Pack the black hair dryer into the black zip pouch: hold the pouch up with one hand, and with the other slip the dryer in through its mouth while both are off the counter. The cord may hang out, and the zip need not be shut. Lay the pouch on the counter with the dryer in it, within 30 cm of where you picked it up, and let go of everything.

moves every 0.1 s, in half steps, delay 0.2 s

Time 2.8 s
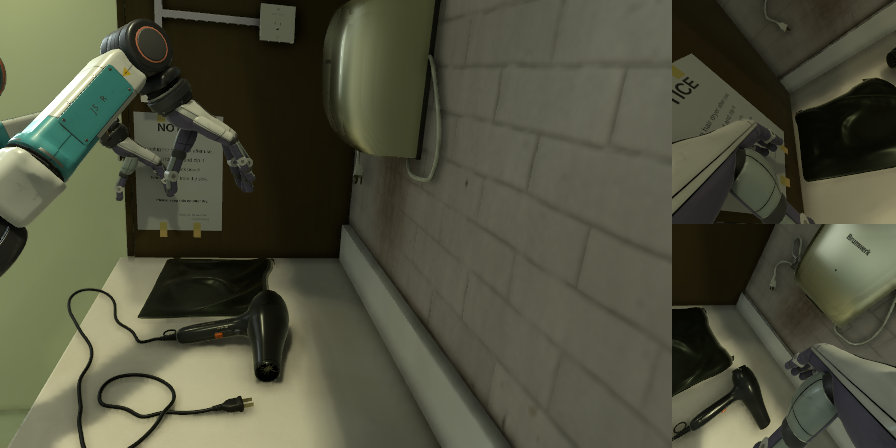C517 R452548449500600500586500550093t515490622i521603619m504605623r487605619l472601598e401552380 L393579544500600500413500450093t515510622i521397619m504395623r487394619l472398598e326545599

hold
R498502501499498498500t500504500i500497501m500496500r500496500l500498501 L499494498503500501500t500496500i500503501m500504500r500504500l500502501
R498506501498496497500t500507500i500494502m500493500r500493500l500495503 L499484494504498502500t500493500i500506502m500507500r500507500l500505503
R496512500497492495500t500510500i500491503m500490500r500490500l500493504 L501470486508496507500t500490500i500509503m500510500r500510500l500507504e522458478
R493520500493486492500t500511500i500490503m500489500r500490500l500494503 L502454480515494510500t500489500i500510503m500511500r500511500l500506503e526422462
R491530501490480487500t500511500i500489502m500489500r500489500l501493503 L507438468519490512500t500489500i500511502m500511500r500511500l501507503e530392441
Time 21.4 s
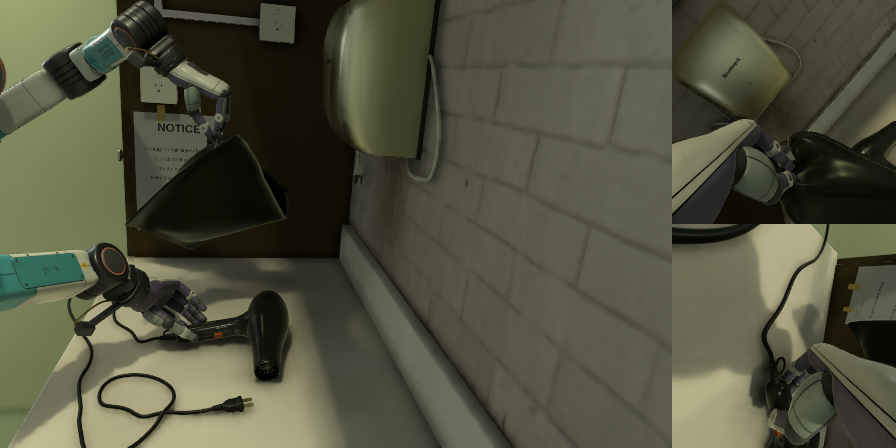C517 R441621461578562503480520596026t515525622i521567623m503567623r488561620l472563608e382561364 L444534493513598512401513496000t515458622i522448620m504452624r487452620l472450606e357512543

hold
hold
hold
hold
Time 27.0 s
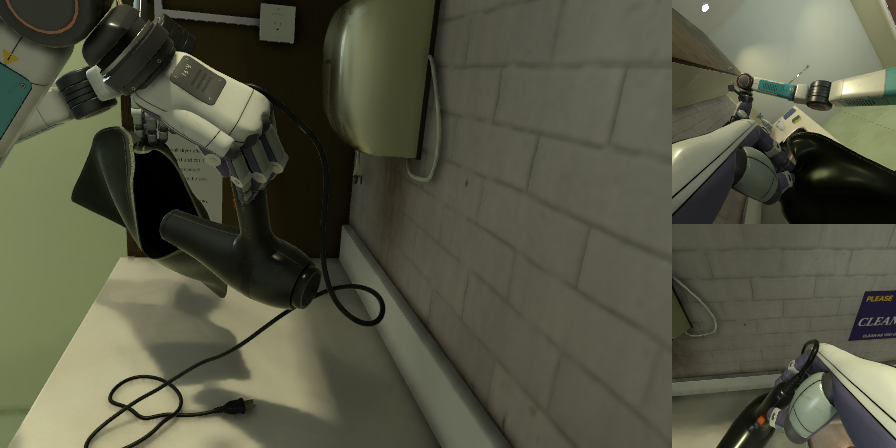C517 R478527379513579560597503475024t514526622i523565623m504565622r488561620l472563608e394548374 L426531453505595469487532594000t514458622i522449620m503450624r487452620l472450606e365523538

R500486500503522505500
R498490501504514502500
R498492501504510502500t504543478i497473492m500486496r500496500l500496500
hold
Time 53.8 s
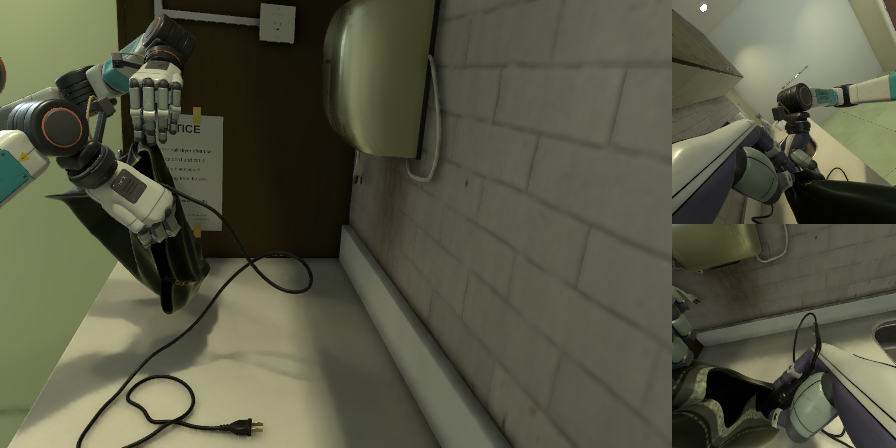C517 R433564443490569572595529485024t511525623i524564623m504566624r487559620l472561608e371572359 L426532453504595469487531594000t514457622i522449620m504449624r487452620l472450606e365522538

Ri497508499m500504500
Rt500498500i498502499r500501499
Ri499498500l500501500
hold
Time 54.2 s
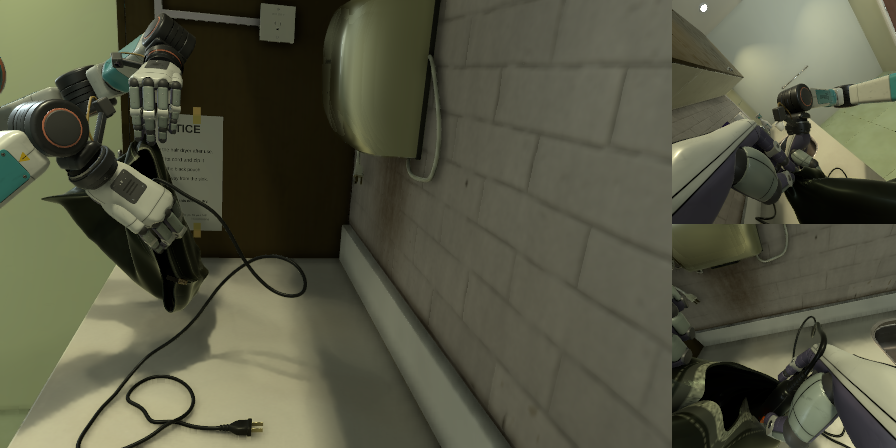C517 R433564443491569571594529485046t516518622i522579623m504578622r488577620l473578607e371572359 L426531453504595469487531594000t514457622i522449620m504449624r487452620l472450606e365522538

hold
hold
hold
Rt500501501
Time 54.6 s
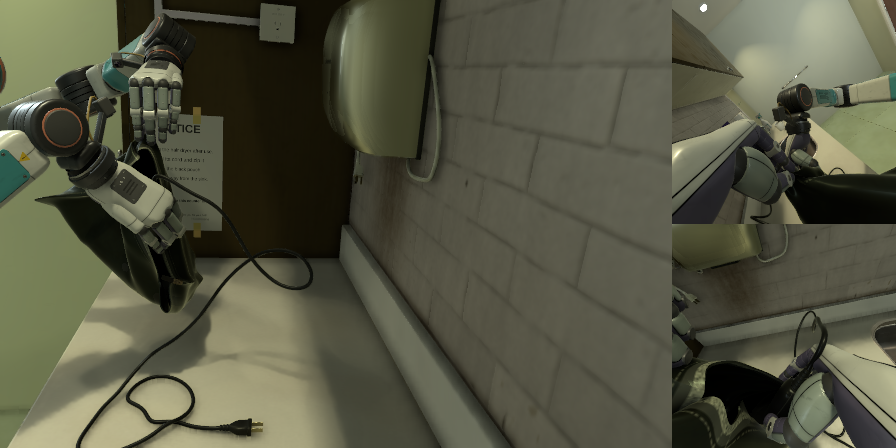C517 R433564443491569571594529484045t515517622i521577623m504578623r488577619l472579607e371572359 L426532453504595469487531594000t514457622i522449620m504449624r487452620l472450606e365522538

hold
R498498497
R497496490
R495492484
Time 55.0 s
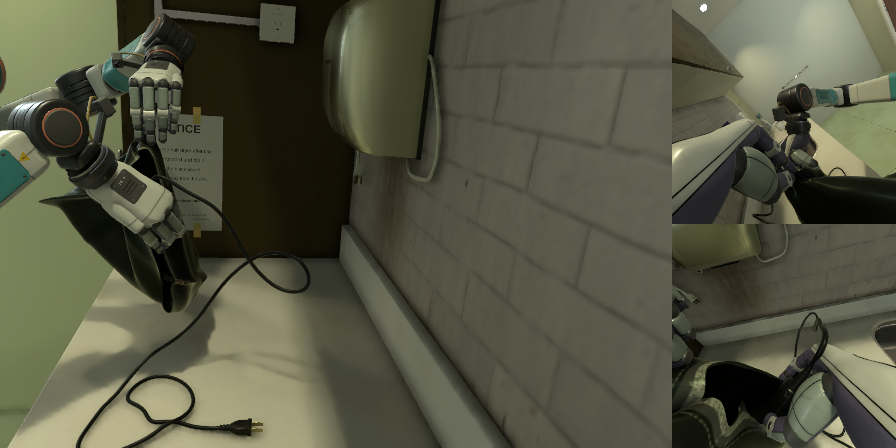C517 R433564443491569571594529484044t515518622i521577623m504578623r488577619l472579607e371572359 L426532453504595469487531594000t514457621i522449620m504449624r487452620l472450606e365522538

R494488478
R493482472
R491480466
R492480458
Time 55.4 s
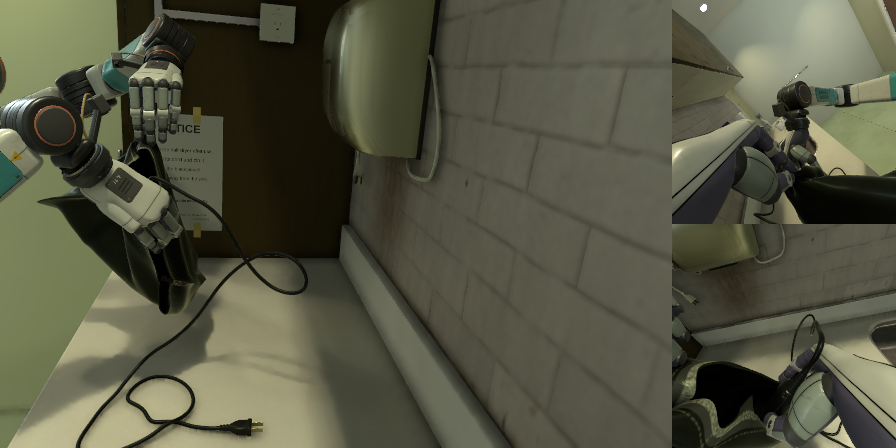C517 R432563440491569571595529484043t515519622i521577623m504578623r488577619l472579607e370573359 L426532453504595469487531594000t514457621i522449620m504449625r487452620l472450606e365522538

R491482449
R489484442
R489486434e486522499
R488486428e489522502
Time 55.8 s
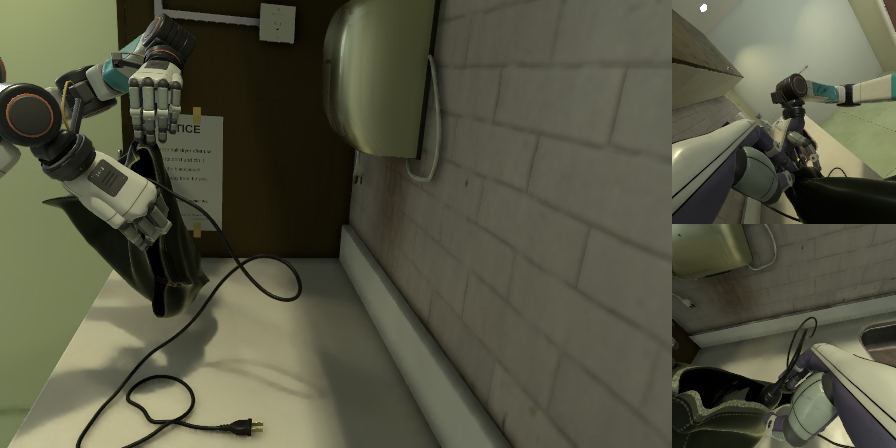C517 R430558430491569571595529484043t515519623i521577623m504578623r488577619l472579607e367575358 L426532453504595469487531594000t514457621i522449620m504449625r487452620l472450606e365522538

R489488425
R490490432
R492490442
R493492460
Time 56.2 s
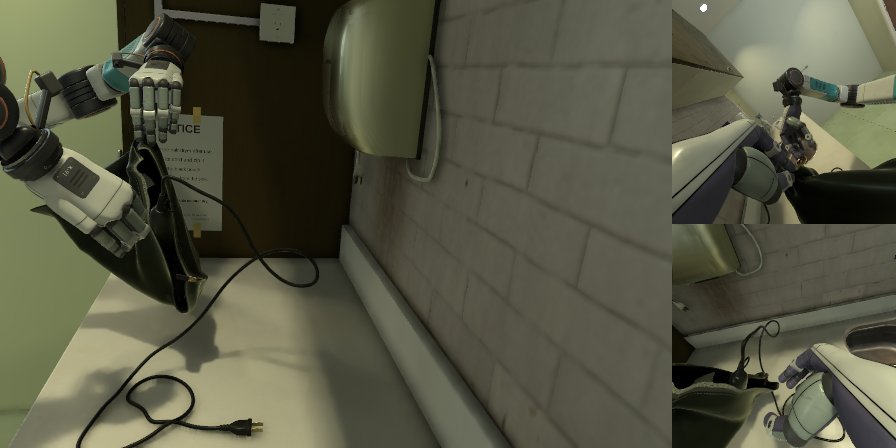C517 R428556414491569572595529484043t515519623i521577623m504578623r488577619l472579607e363580358 L426532453504595469487531594000t514457621i522449620m504449625r487452620l472450606e365522538

R496496477
R497498490
hold
hold
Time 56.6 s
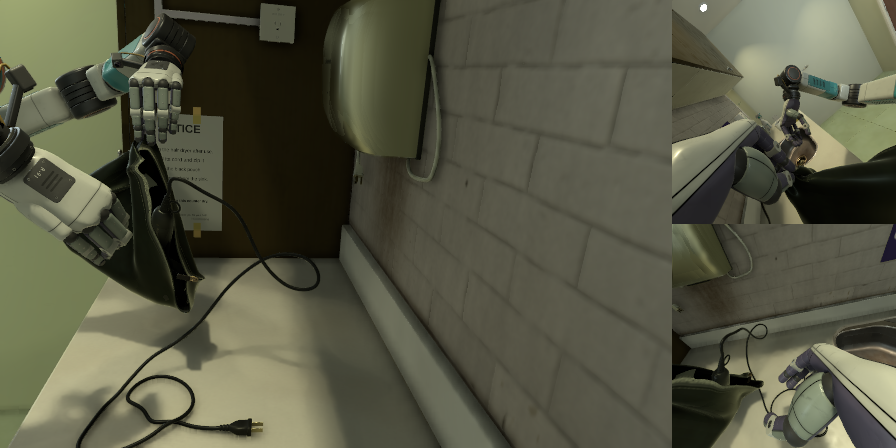C517 R427554405491569571595529484043t515519623i521577623m504578623r488577619l472579607e361580358 L426532453504595469487531594000t514457621i522449620m504449625r487452620l472450606e365522538

hold
hold
R498498501
hold
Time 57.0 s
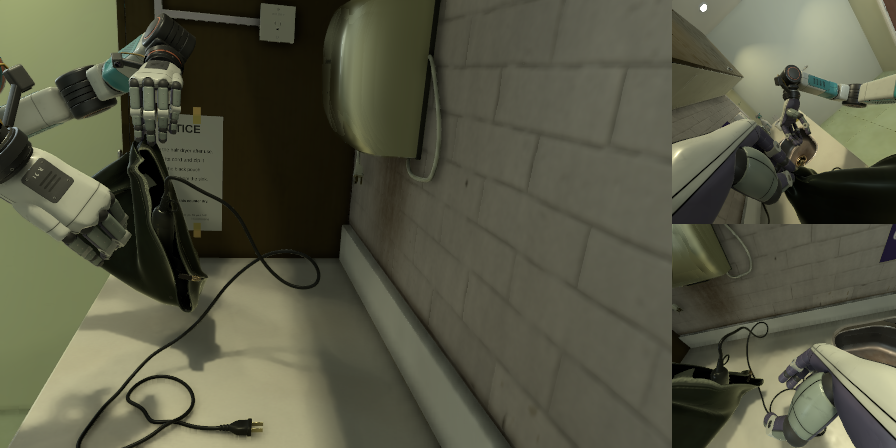C517 R427554404491569571594529484043t515519623i521577623m504578623r488577619l472579607e361581358 L426532453505595469487531594000t514457621i522449620m504449625r487452620l472450606e365522538

hold
hold
hold
hold
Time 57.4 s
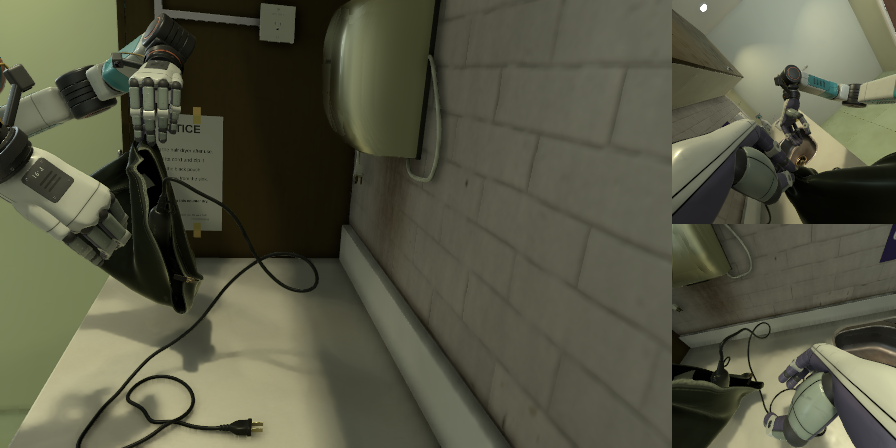C517 R427554404491570571594529484043t515519623i521577623m504578623r488577619l472579607e361580358 L426532453504595469487531594000t514457621i522449620m504449625r487452620l472450606e365522538

hold
hold
hold
hold
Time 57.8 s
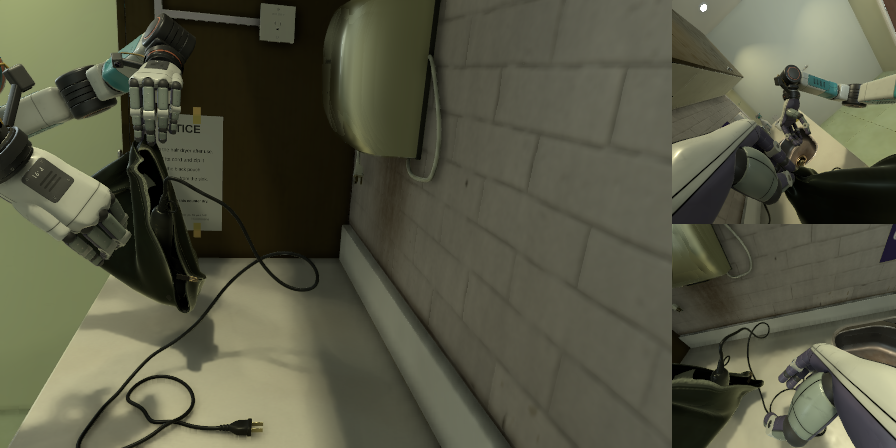C517 R427554405491570571594529484043t515519623i521577623m504578623r488577619l472579607e361580358 L426532453504595469487531594000t514457621i522449620m504449625r487452620l472450606e365522538

hold
hold
hold
hold
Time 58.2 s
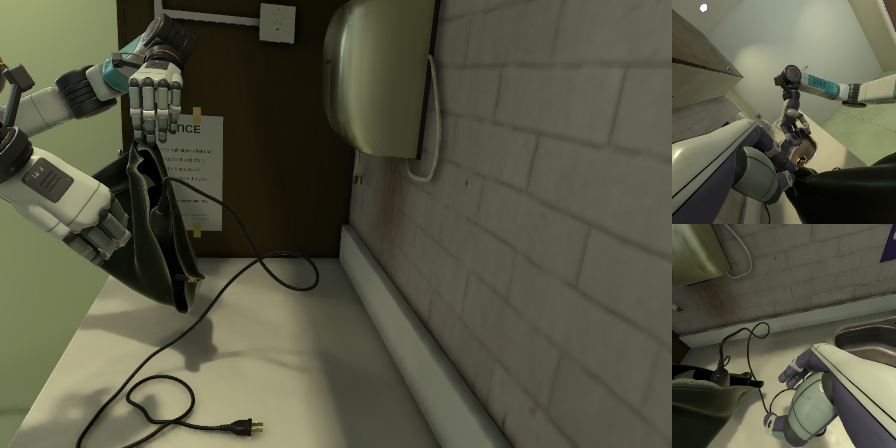C517 R427554404491569571594529484043t515519623i521577623m504578623r488577619l472579607e361580358 L426532453504595469487531594000t514457621i522449620m504449625r487452620l472450606e365522538

R501498497499498498500t500503500i500498500m500497500r500498500l500498500 L500496504
R502500496500494496500t500506500i500495500m500494500r500495500l500495501 L504498507502500499500
R507504492501488490500i500495500r500495500l500495501 L510500513505498497500
R511506487502484487500t500505500i500494500m500494500r500495500l500493501 L513502518507498496500
R513506483502478483500t500505499i500494500m500494500r500495500 L517502525509498495500
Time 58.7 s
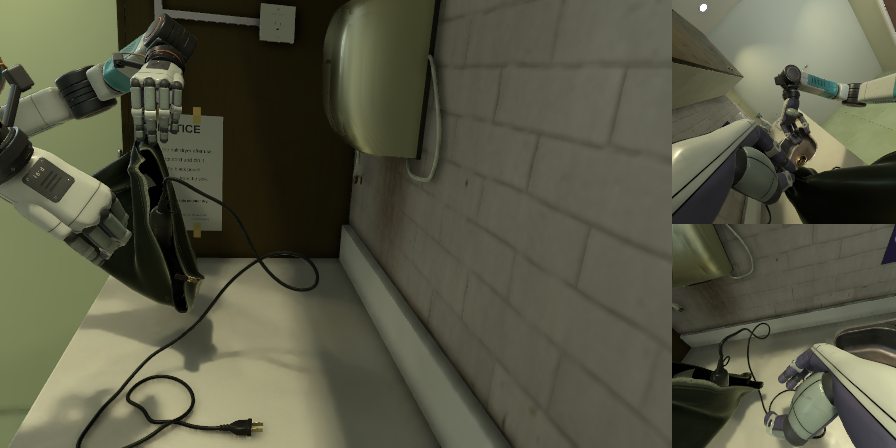C517 R427554404490570571595527486039t515521623i521575623m504575623r488576619l472577607e361581358 L426532454505595470487531594000t514457621i522448620m504449625r487452620l472450606e365523538

R515508482502474480500t500505499i500494500m500494500r500495500l500497500 L524502533512496493500
R518508480504472479500t499505500i500494500m500494500r500495500 L527504535513496490500
R517510478503470477500i500494500m500494500r500495500 L528504537513496490500
R518510480503470477500t500504500i500494499m500494500r500495500 L530506540516496491500
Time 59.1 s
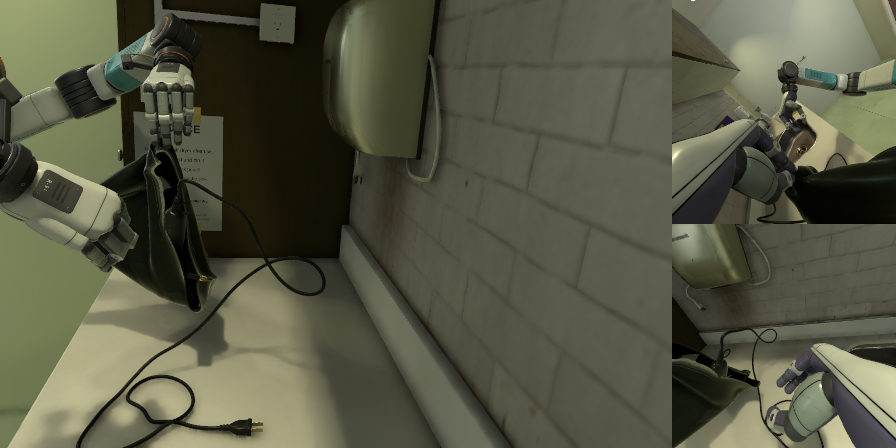C517 R430556401487570570599515503025t516527622i521567623m504567623r488569619l472570608e361583358 L431533460509597477486524596000t514457621i522448620m504449625r487452620l472450606e365522537

R518510480504472479500t500505500i500495499m500494500r500495500l500505500 L530508540516496491500
R517508478503472477500t500505500m500494500r500495500 L529508538516496491500e497492488
R518508480503472477500t500505500m500494500r500495500 L529506538516496491500e496494486
R517508481502472480500t500504500m500494500r500495500e512484500 L529506538515496489500e501498486
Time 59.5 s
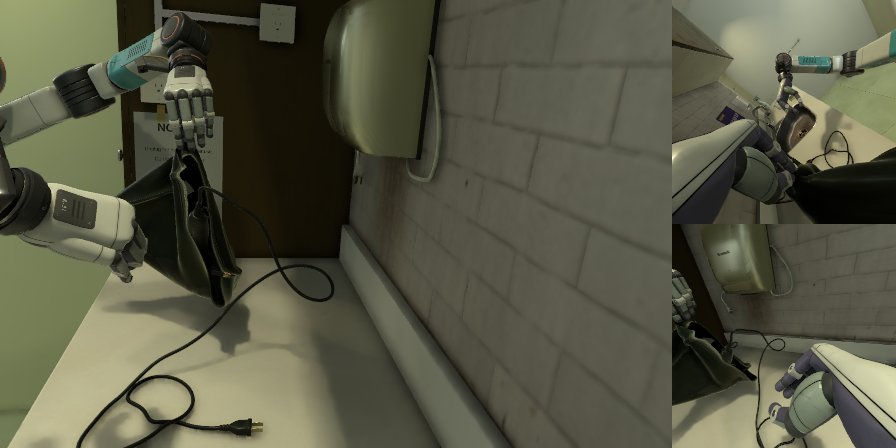C517 R435559396483571569597498526013t515532622i521560622m504560623r488563619l472571608e362584359 L439536468516598487485515598000t514457621i522448620m504449625r487452620l472450606e365522535

R517508481502472480500t500505500m500495500r500495500e512480500 L530510540515496489500e502498487
R518508480501472478500t500505500r500495500 L530508540516496491500
R518508480503472477500t500505500i500502501r500495500 L529506538514496492500
R517510478503472477500t500505500i500505501 L528508537514496492500
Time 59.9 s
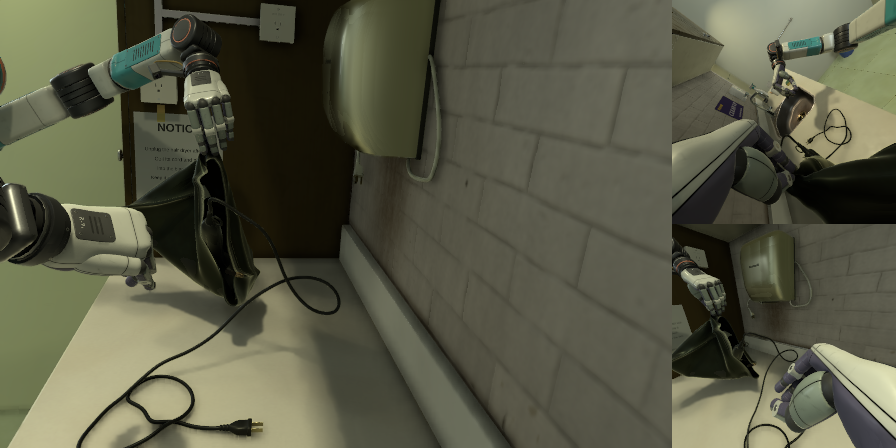C517 R439561391480572566587482546003t515538622i521559622m504553623r488557620l472575608e365581359 L446538478524597499482506598000t514457621i522448620m504449625r487452620l472450606e365521533

R517510478501472478500t501509496i500498500m500497498 L528510537514496492500
R517508481501470478500t503522488i499488497m500493496l500499500e529460506 L523512531512498493500
R515508482502472480500t505532478i499479493m501489494l500498500 L518514522510498494500
R513508483502476483500t504528481 L511518515506498494500
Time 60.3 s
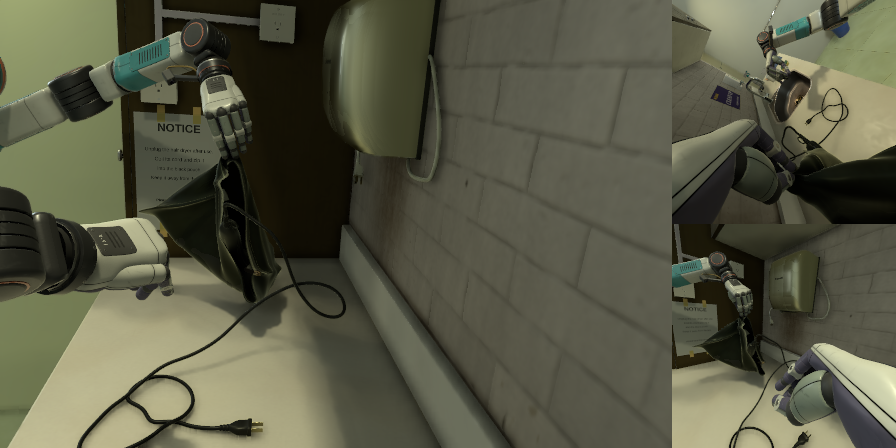C517 R443563386478575563571468563000t515544622i521562623m504551623r488552620l472575608e372576360 L453541487529595510479496598000t514457621i522448620m504449625r487452620l472450606e366523528

R511504487503482485500t502518489i499487496m500494497l500497500 L507522508504498495500
R508502493501488490500t499509494i499493498m497498499 L503524505
R504500495499492494500t498501499i500499500m497501501 L497524499502500499500
R501500497t498494501i501503500m498503501l500498500 L496522498
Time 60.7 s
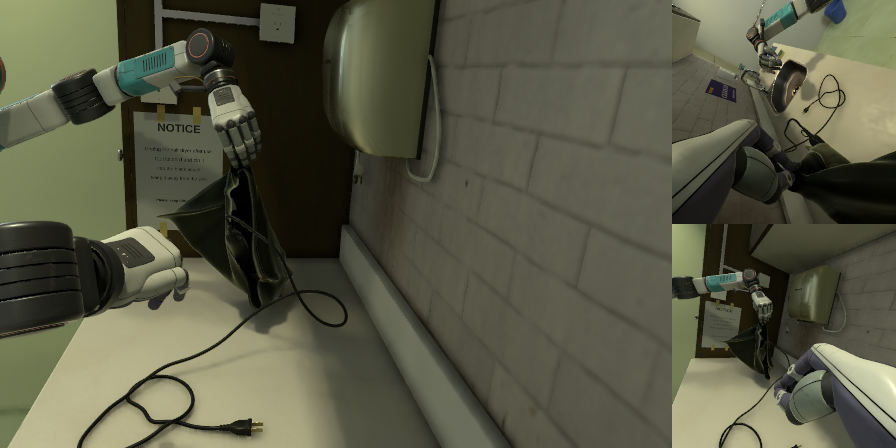C517 R447565382477576560553458574000t518550618i521558622m507548621r488552620l472573608e378568362 L457546490533593515478492597000t514457621i522448620m504449625r487452620l472450606e367524531

L496520498
R497500499500500500500 L496516498
Rm500501501 L496512498
Rt501512495i499492498m501496499l501498500 L496506498
